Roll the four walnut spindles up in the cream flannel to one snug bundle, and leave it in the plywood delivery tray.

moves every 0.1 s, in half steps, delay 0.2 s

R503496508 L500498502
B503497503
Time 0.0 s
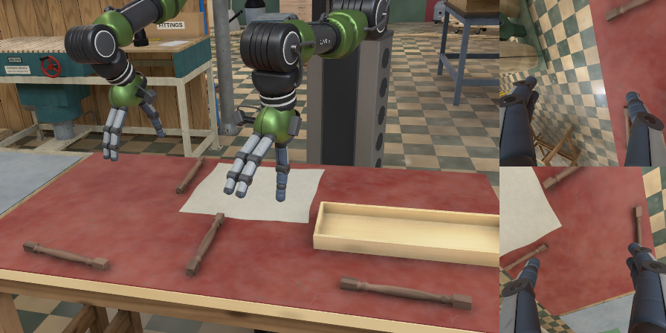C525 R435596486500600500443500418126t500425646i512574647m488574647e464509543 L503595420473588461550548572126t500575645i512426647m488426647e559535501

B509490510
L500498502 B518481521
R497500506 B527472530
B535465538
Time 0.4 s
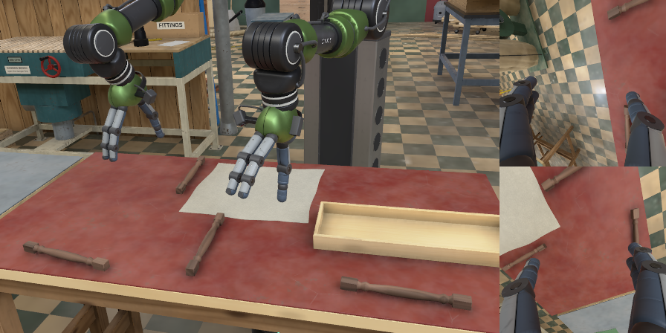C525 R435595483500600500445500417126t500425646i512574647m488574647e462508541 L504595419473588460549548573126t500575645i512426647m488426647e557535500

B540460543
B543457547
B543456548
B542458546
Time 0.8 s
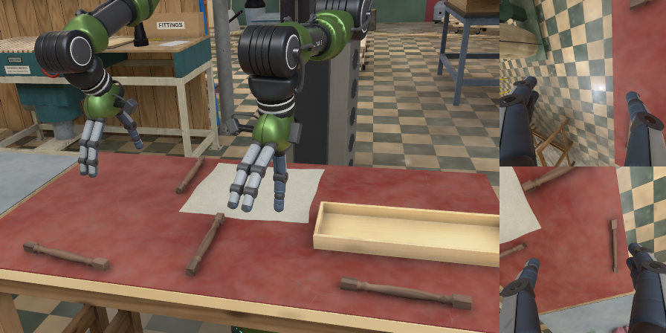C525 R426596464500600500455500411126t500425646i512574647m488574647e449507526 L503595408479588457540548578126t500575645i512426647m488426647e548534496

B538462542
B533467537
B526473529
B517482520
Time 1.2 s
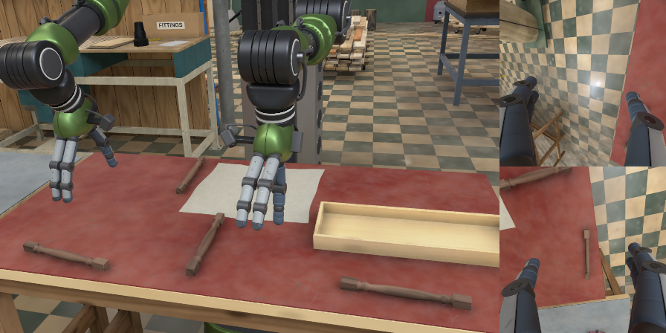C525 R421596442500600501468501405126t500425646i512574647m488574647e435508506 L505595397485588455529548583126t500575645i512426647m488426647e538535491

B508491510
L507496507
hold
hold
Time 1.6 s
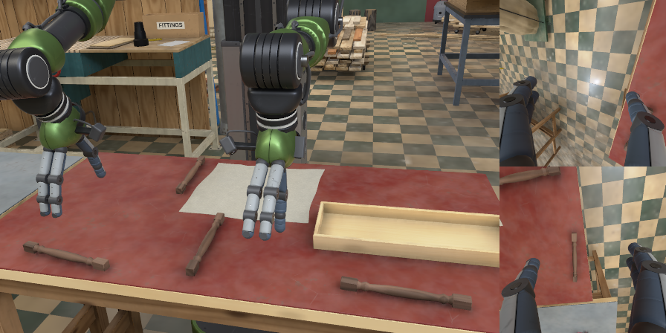C525 R420596433500600501473501404126t500425646i512574647m488574647e430508497 L506595393487588454524547585126t500575645i512426647m488426647e533535488

hold
hold
hold
hold
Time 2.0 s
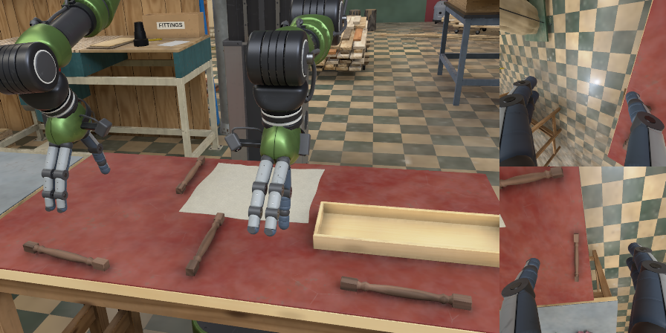C525 R422595434500600500473500404126t500425646i512574647m488574647e430508497 L507595394487588454524548584126t500575645i512426647m488426647e534535488

hold
hold
hold
hold
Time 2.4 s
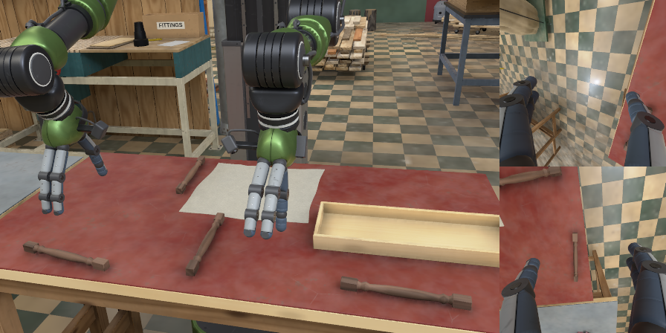C525 R421596433500600500472500404126t500425646i512574647m488574647e430508497 L506595393487588454524548585126t500575645i512426647m488426647e533535488

hold
R490512498487502504500t500501500i500499500m500499500 L518506503t500498500i500502500m500502500
R479526494474504507500t500510500i500490500m500490500 L537516507502500498500t500490500i500510500m500510500
R467546490463504512500t500512500i500488500m500488500 L565528512t500488500i500512500m500512500
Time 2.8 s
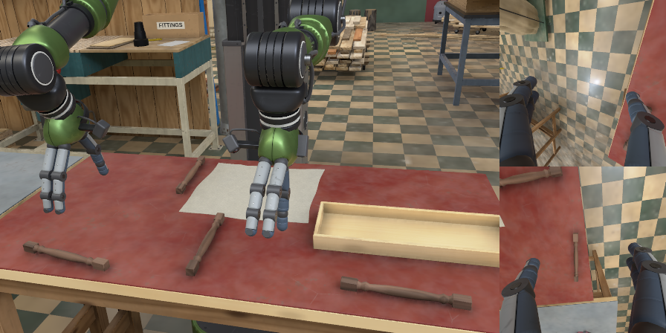C525 R421596433500600500472500404126t500425646i512574647m488574647e430508497 L507595393487588454524548584126t500575645i512426647m488426647e533535488

R459556482459504513500t500511499i500489499m500489499 L583536515505502497500t500489500i500511500m500511500
R451570471459504513500t500510499i500490499m500490499 L602544519505502497500t500489500i500511500m500511500
R441580467463506512500t500511500i500489500m500489500 L611548525507502495500t500489500i500511500m500511500
R435586480468506510500t500512500i500488500m500488500 L617554530507502495500t500489500i500511500m500511500
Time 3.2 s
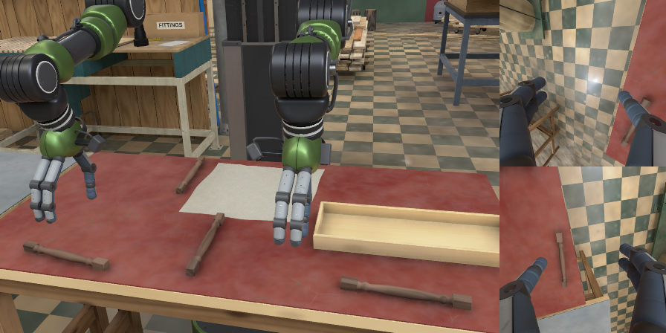C525 R415604430494598480471479407105t500438646i512560647m488560647e430524507 L517600395487589456525546585105t500562646i512439647m488439647e537537489

R435582502472504509500t500512500i500488500m500488500 L614552533507502495500t500489500i500511500m500511500
R446562537483504505500t500512500i500488500m500488500 L605550538509502498500t500489500i500511500m500511500
R461538568491504502500t500512500i500488500m500488500 L594542540507500497500t500489500i500511500m500511500
R474518589500504500500t500512500i500488500m500488500 L589540545507500497500t500489500i500512500m500512500
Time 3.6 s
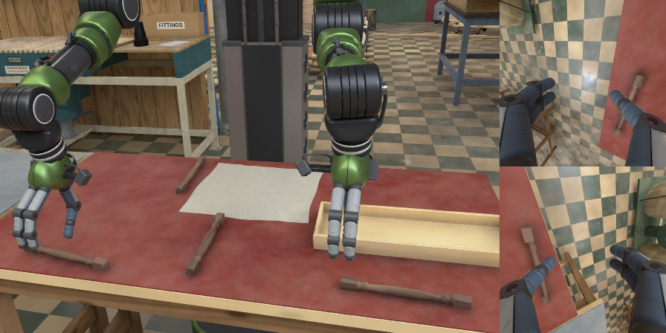C525 R404618426487592463470461413076t500452645i512546646m488546646e427524508 L537610399489591460527542587078t500548646i512453647m488453647e545540492

R482506600507504497500t500512500i500488500m500488500 L591540547507500497500t500489500i500512500m500512500
R486500597513506496500t500512500i500488500m500488500 L587540548508502499500t500488500i500512500m500512500
R488498585515506495500t500503500i500498500m500498500 L575536544508502499500t500495500i500504500m500504500
R492500566513504496500t500513497i500490498m500490498 L559528535t500491498i500507499m500507499
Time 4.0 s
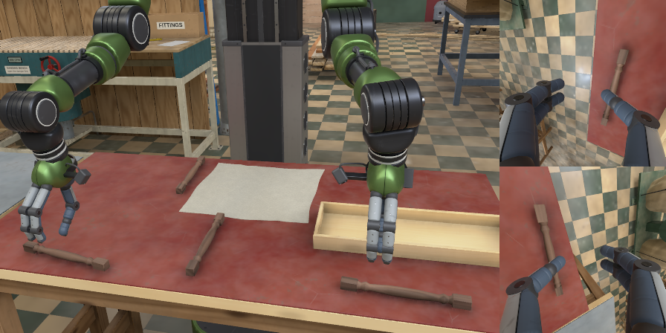C525 R400622441487592464467462413048t500467646i512532647m488532647e427539523 L552617407490593464528538588051t500535646i512467647m488467647e551543496

R493500548504504499500t500503500i500498500m500498500 L538520525504500499500t500496500i500503500m500503500
R497500530498504502500t500513497i500489498m500489498 L523510517t500492498i500506499m500506499
R499500518t500499501i500499501m500499501 Lt500481494i500515496m500515496
Rt500506499i500495499m500495499 Lt500497500i500503500m500503500
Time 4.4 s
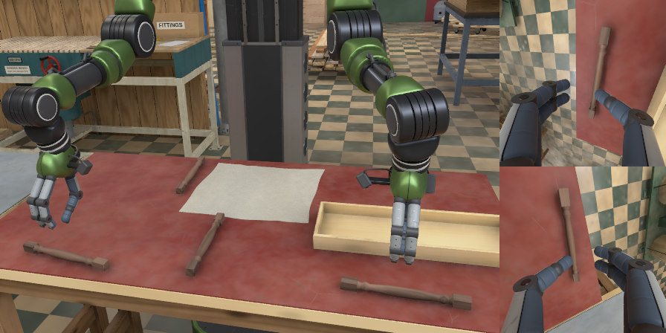C525 R398622451488595470464467412032t500476645i512525646m488525646e427545532 L562622412489594467529535589036t500526645i512473647m488473647e555545499

Rt500495502i500503501m500503501 Lt500505502i500498501m500498501
Rt500496501
hold
hold
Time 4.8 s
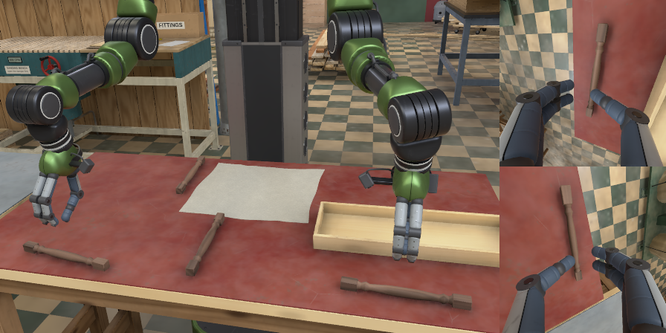C525 R398622453487594469464466413027t500478645i512522646m488522646e428547535 L563622413490594467529534589027t500522645i512478646m488478646e556545500

L499498504
R499496504
hold
R499496504
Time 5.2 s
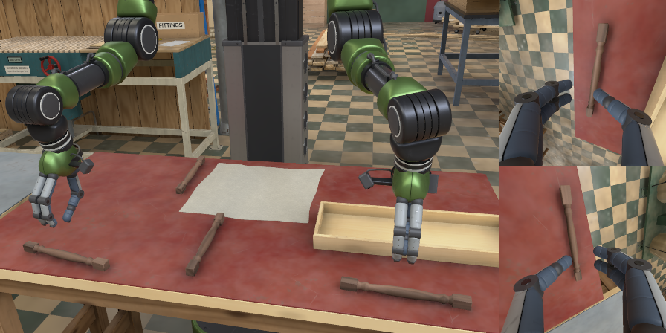C525 R398622452487594469464466413032t500475645i512524646m488524646e428547535 L563622413490594467529534589031t500525645i512476646m488476646e555545500

hold
hold
R500514502 L502514502
R500532502 L504530503
R500554500 L506554501500502500500
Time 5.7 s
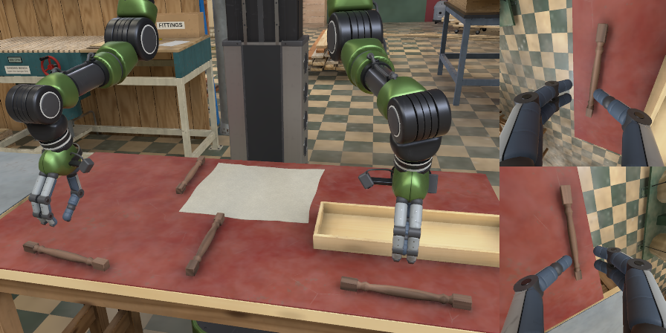C525 R398622453487594469464466413032t500475645i512524646m488524646e428547535 L563622413490594467529534589031t500525645i512476646m488476646e555546500

R500570500 L506568501
R500576500 L506574501
R500570500498500500500 L506568501
R500554502 L506552503
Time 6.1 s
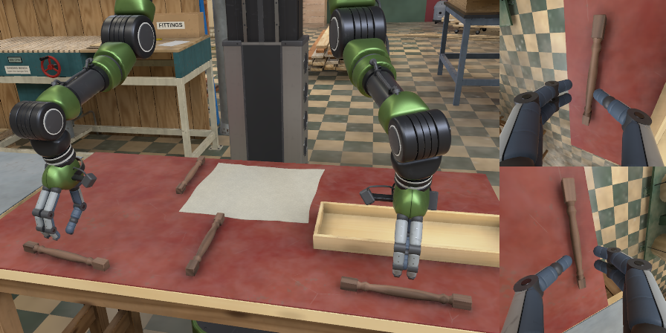C525 R398631452487594469464466413032t500475645i512524646m488524646e427545532 L564632413489594468529534589031t500525645i512476646m488476646e556543497

R502536502t500504500i500496500m500496500 L504536503t500496500i500504500m500504500
R500524502t500505500i500495500m500495500 L502522502t500495500i500505500m500505500
R500516500 L500514502t500495500
R500510500t500504500i500495500m500495500 L497510504t500496500i500505500m500505500
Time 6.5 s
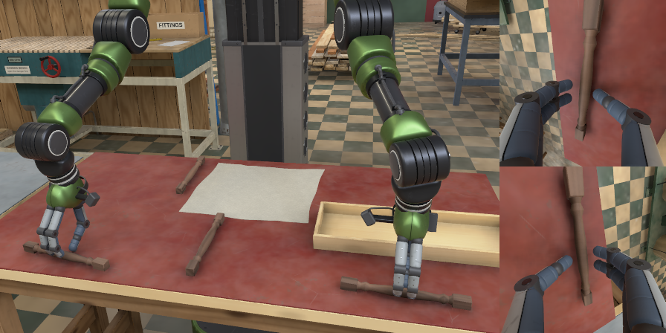C525 R398641452487594468464465413028t500477645i512522647m488522647e425541527 L565641412489594468530534589027t500522645i512478647m488478647e557538489

Rt500503501i500495500m500495500 Lt500497501i500505500m500505500
Rt500503501i500495500m500495500 Lt500503501i500502500m500505500
Rt500500501i500498499m500498499 Lt500498499i500504498m500504498
Rt500506497i500493497m500493497 Lt500492497i500509497m500508497
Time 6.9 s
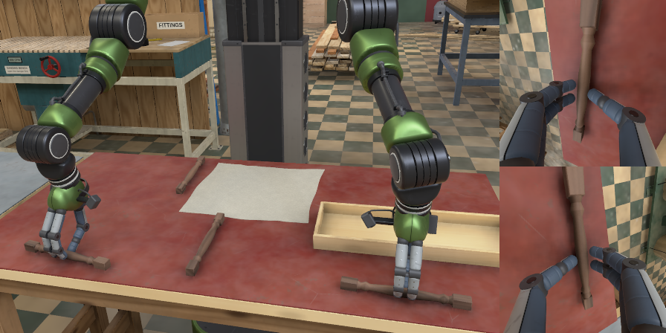C525 R398642452487594468464466413017t500484645i512518647m488518647e424538523 L565642413490594468530534589017t500516644i512482647m488482647e558534485

Rt500511495i500489495m500489495 Lt500487495i500512495m500511495
R498500500t500512494i500488495m500488495 L498500502i500511496
R498490500i500488496m500488496 L498492502i500511496m500511496
R500476502 L497478504
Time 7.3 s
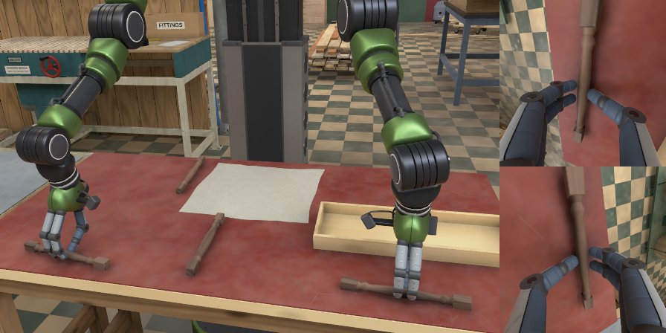C525 R398642452487594468464466413015t500485643i512517646m488517646e424538523 L565642412490594468530534589015t500515643i512483646m488483646e558533484

R503456507t500512496 L499460504
R511448526500506500500 L492442509500498502500
R525454553500516500500 L481430517500494502500
R536468580500528500500 L458436527500484500500
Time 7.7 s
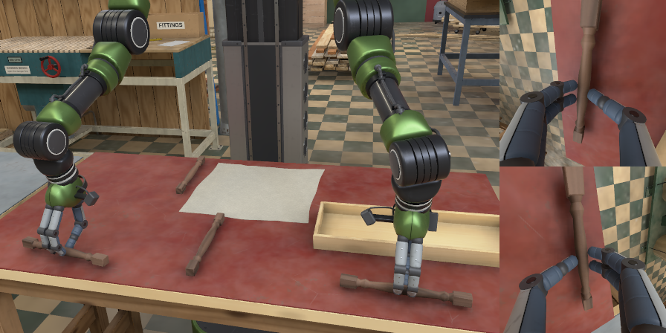C525 R398638451487594468464466413014t500484644i512516646m488516646e425541527 L564639412489594468530534589015t500515643i512484646m488484646e557538489

R545484596500536500500 L434458537500472500500
R548494604500542500500 L415480541500462500500
R550500607500544500500 L406494546500458500500
R550500607500544500500 L404498547500456500500
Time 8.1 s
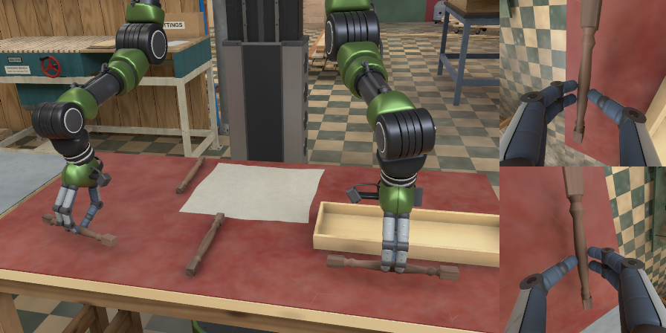C525 R404633464482594471450466420014t500484644i512515646m488516646e432551543 L557629416493594467520534592015t500515643i512484646m488484646e554546500

R550500607500544500500 L404498547500456500500
R549498607500544498500 L404498547500456502500
R552498605500544498500 L404498547500456502500
R550500605500544500500 L404498547500454502500
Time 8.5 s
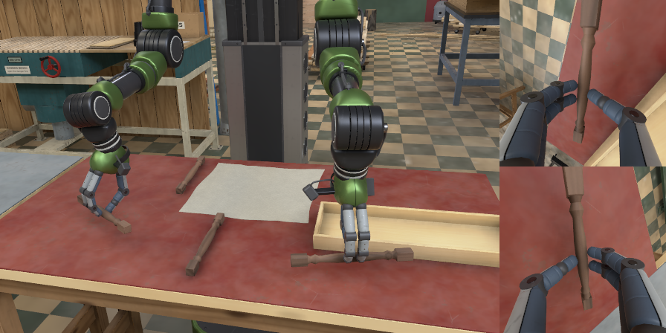C525 R412633482475594477431466436014t500484644i512515646m488516646e439558563 L541629423502594466496534594015t500515643i512484646m488484646e548551509

R550500605500544500500 L404498547500454500500
R550500605500544500500t500514494i500491497m500491497 L404500547500454500500
R550500605500544500500 L404498547500456502500
R550500605500544500500 L404500547500456502500
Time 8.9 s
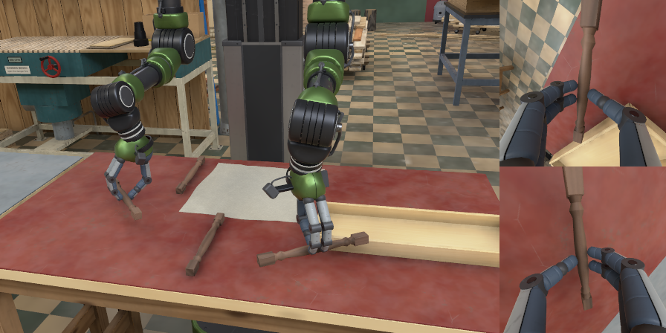C525 R421633500470594484417466456014t500484644i512515646m488516646e445559581 L525629431511594468471534589014t500515643i512484646m488484646e544553516

R549500607498542500500 L406498548500456502500
R549500607498542498500 L406498546500456500500
R550500605500544498500 L406498546500454500500
R550500605500544500500 L404498545500454502500
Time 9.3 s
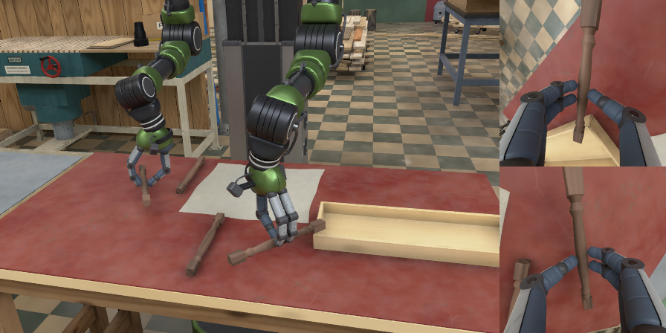C525 R429633518466594492409465478014t500484644i512516646m488516646e449557599 L509629439519594471449535579014t500515643i512484646m488484646e539554519

R548500604500544500500 L404500545500454502500
R548502602500542500500 L404500545502456502500
R545506598500538498500 L406498546502456502500
R538518580500530498500 L406498546500456502500
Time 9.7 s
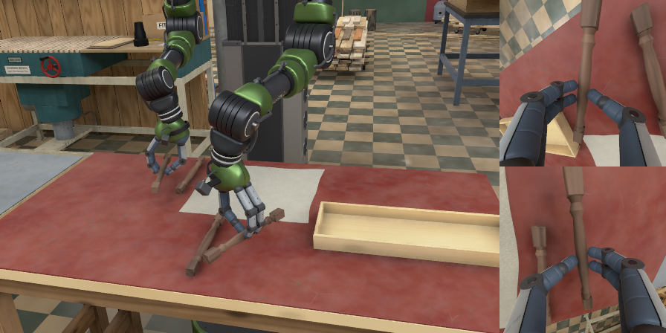C525 R437633536466594501406466502014t500484644i512516646m488516646e449552616 L492629446526594477430535562014t500515644i512484646m488484646e535554521

R524534555 L404498545500456502500
R515542531 L404498545500456502500
R508538514 L406500546500454502500
R503526505 L415510541500460500500
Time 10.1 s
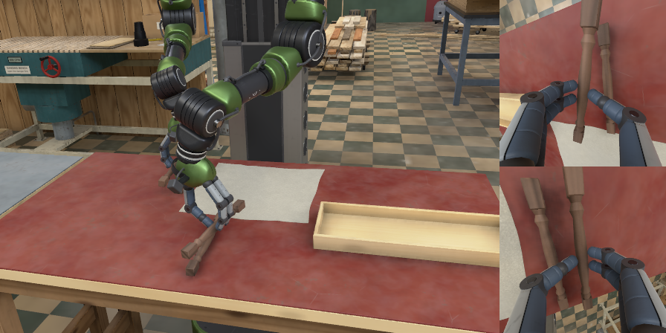C525 R443637548467594506407466517014t500484644i512516646m488516646e444546627 L476629454531594485416535542014t500515644i512484646m488484646e528552520

R502514502 L430532536500470500500
R502508502t500506498i500494498m500494498 L453548526500482502500
R502506502500500502500t500499501i500499500m500499500 L475556514
R500496502t500497501i500500499m500500499 L491550506
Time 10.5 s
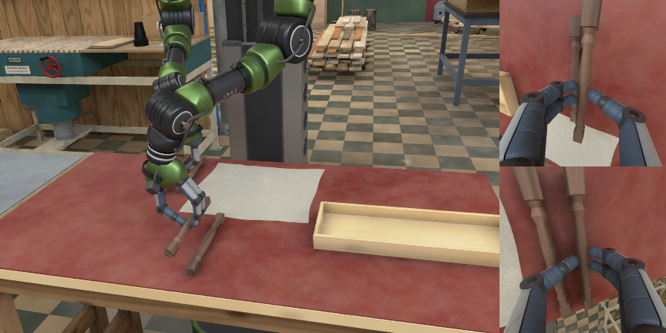C525 R443641549467594506407467518014t500486643i512517646m488517646e443546627 L462632460534594492409535523014t500515644i512484646m488484646e520549519

R500480502t500496501i500500499m500500499 L500536502
R502470502499500496500 L502522500
R504464501497500485500t500497500i500501500m500501500 L502512500
R510468502495500475500t500488501i500511501m500511501 L504504503500500500500t500494498i500505498m500505498
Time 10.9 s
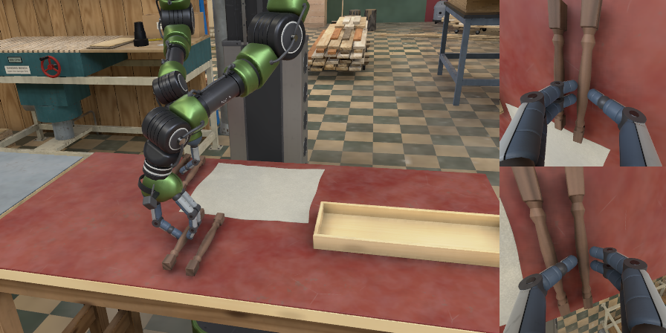C525 R443639549467594506407467518018t500483644i512518646m488518646e443546628 L460640462533594492408534521014t500515644i512484646m488484646e515546516

R518476499494500468500t500479501i500520501m500520501 Lt500501500i500501500m500501500
R523482496494500466500t500474501i500525500m500525500 L502488500t500501500i500498500m500498500
R521488496494500466500i500519500m500519500 L502474500t500501500
R515494497493500470500 L504464499503500507500
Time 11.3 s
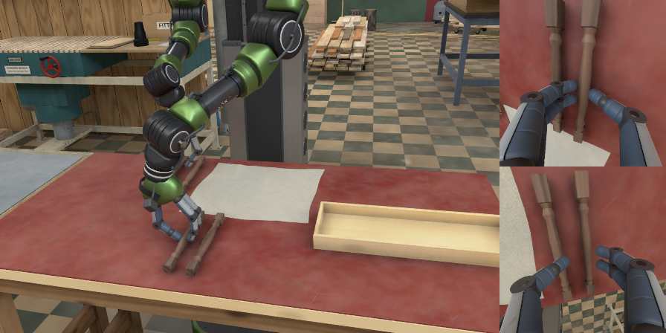C525 R445634549481598503404481518046t500468645i512531647m488531647e453545629 L460641462533594492408534521017t500517644i512483646m488484646e515546515

R508498499 L510462500505500519500t500502500i500498500m500498500
L521466498507500530500t500512501i500489501m500488501
L535474496508500536500t500521501i500480500m500480500
L540482493507500538500t500526501i500475500m500475500
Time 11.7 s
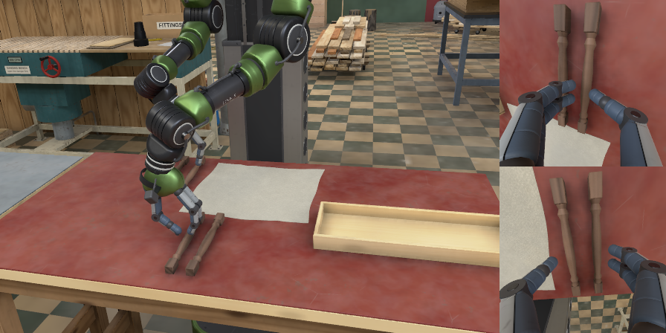C525 R448634548496600500402497519075t500453645i512545647m488545647e464545625 L461636461528596494406528521021t500519644i512481646m488481646e518548518

L536490492509500538500
L525494495506500532500
L513496498505500519500
hold
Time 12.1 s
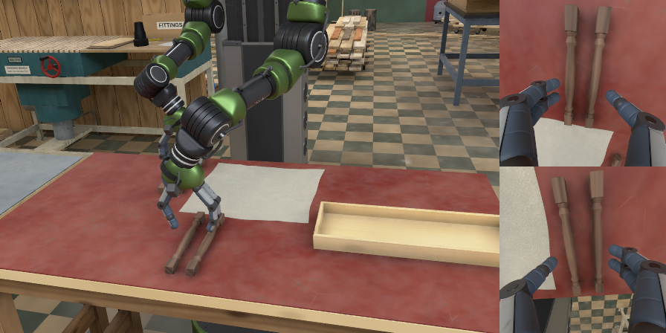C525 R448633548497600500402497519075t500453645i512546647m488546647e464545625 L466633460506600499403506522071t500545645i512457646m488457647e530553523

hold
R500498502
hold
hold
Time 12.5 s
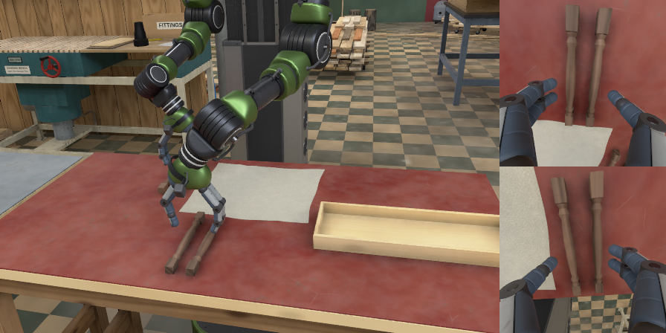C525 R448634548497600500402497519075t500453645i512546647m488546647e464545625 L467633460500600500402500522075t500547645i512455646m488455646e533554524

hold
R502500500 L502498502
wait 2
R502500502 L502498502
hold
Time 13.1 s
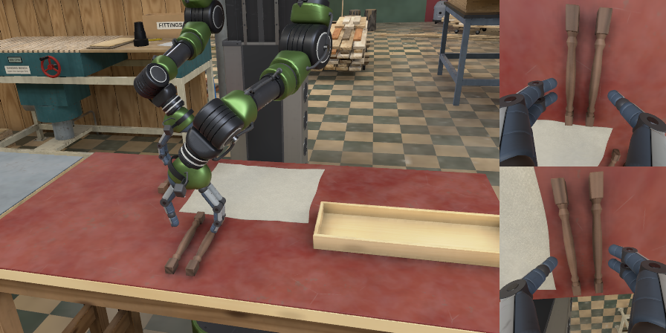C525 R448633548497600500402497519075t500453645i512546647m488546647e464545625 L467633460500600500402500522075t500547645i512455646m488455646e533554524

hold
R500510500t500497500i500503500m500503500 L504510503t500503500i500497500m500497500
R498522500 L503524505500498502500
R496536497 L503538505
R496544497502500500500 L501546504
R496540497 L501540504
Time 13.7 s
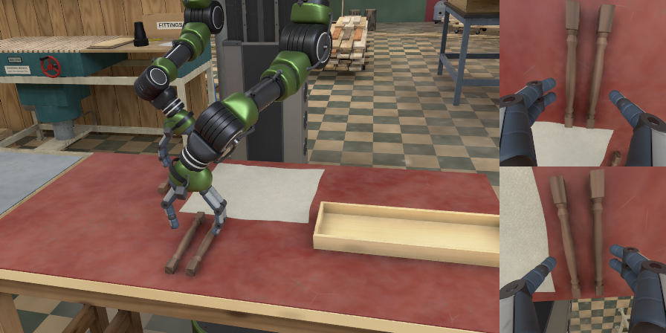C525 R448636548497600500402497519080t500451645i512548647m488548647e464546624 L467635460500600500402500522079t500549645i512452646m488452646e533554524

R496530499t500505500i500496500m500496500 L501530504t500495500i500505500m500505500
R498516502t500512500i500488500m500488500 L502516502t500488500i500513500m500513500
R501508504t500512500i500488500m500488500 Lt500488500
R503502507t500512500i500488500m500488500 L500502498t500488500i500512500m500512500
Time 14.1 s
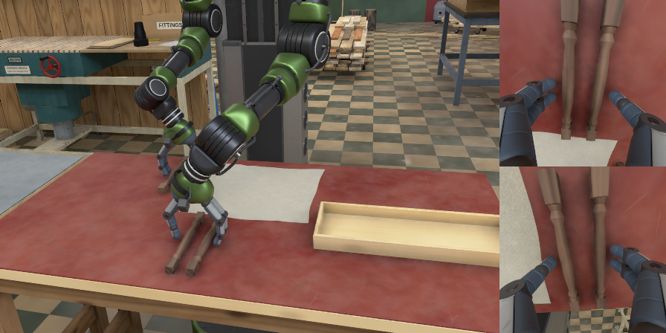C525 R447642547497600501402497519076t500453645i512546647m488546647e463548621 L467642461500600500402500521075t500547645i512454646m488454646e531553522

Rt500512500i500488500m500488500 L500500498t500488500i500512500m500512500
R501502506t500512500i500488500m500488500 Lt500488500i500512500m500512500
R501502506t500512500i500488500m500488500 L501498496t500488500i500512500m500512500
R501502508t500512500i500489500m500489500 L499498496t500498500i500501500m500501500
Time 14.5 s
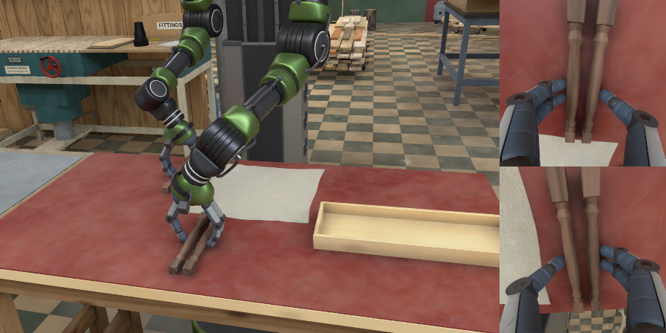C525 R447643548497600501402497519048t500467645i512531647m488531647e463548621 L467643460500600500402499521045t500531646i512470646m488470647e531553521

Rt500505499i500496499m500497499 Lt500494498i500504499m500504499
Rt500509497i500494498m500494498 L500500500t500488496i500508498m500508498
Rt500515495i500489496m500490496 Lt500484494i500512496m500512496
Rt500516495i500488496m500488496 Lt500486495
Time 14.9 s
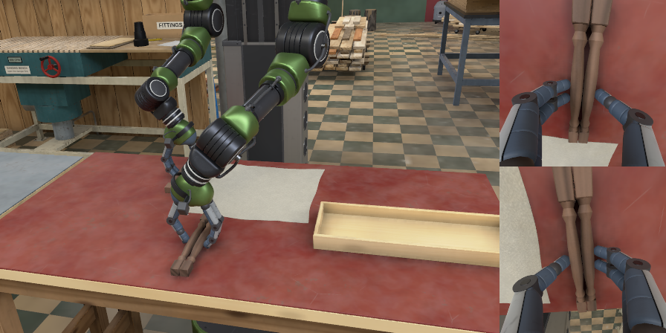C525 R447642548497600501402497519034t500473646i512524647m488524647e464547621 L467643460500600500402499521035t500526645i512474646m488474647e531553521

R499502504t500516495i500487496m500487496 Lt500485495i500513496m500513496
Rt500516495 Lt500486496
hold
hold
hold
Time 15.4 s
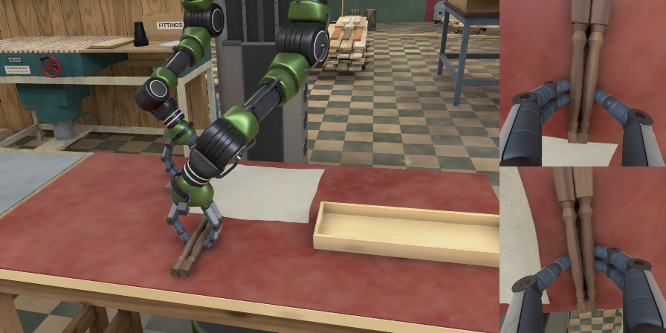C525 R447643549497600501402497519032t500474645i512524646m488524646e464547621 L467643460500600500402499521033t500524644i512475646m488475646e530553521

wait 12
R500496502 L500494500
R500492502 L500490502
R502480502500492500500 L500480502
R504470501500484500500i500487496 L502470502
R513460496500472500500 L502458500498504500500
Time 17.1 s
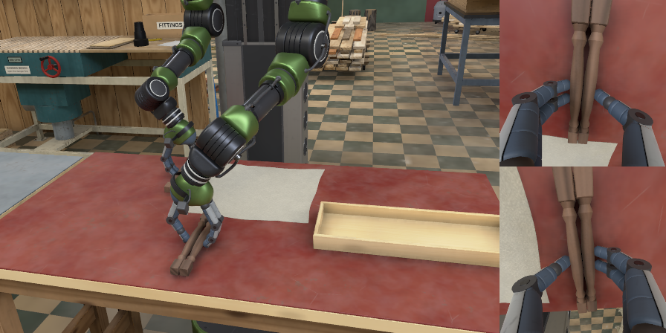C525 R447642549497600501402497519032t500474645i512524646m488524646e464547621 L467642460500600500402500521033t500525644i512475646m488475646e531553521

R522458492500464500500 L506452503500508500500
R538466483500458500500 L517450507500518500500
R549478476500456500500 L530454512500526500500
R558488472498454500500 L542466516500532500500
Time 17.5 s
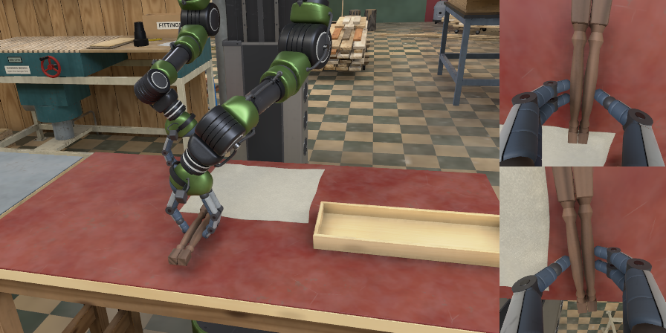C525 R449636548497600501400497502032t500474645i512524646m488524646e461547623 L467635460500600500403500524033t500525644i512475646m488475646e532554523

R562494471500454500500 L554482518500534500500m500513496
R564498471500456500500 L559492521500536500500
R565500469500456498500 L561498521500536500500
R562500471500456498500 L561498521500536500500
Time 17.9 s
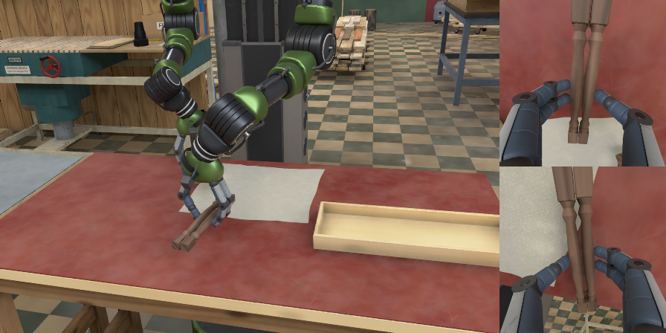C525 R459634543496600499403496476032t500474645i512524646m488524646e447549622 L474630462499600500409500541033t500525645i512475646m488475646e536555526

R562498471500454498500 L561498521500536500500
R562498471500454500500 L561500523500536498500
R562498471500456500500 L559500523500536498500
R562498471500456498500 L559500523500536500500i500513496
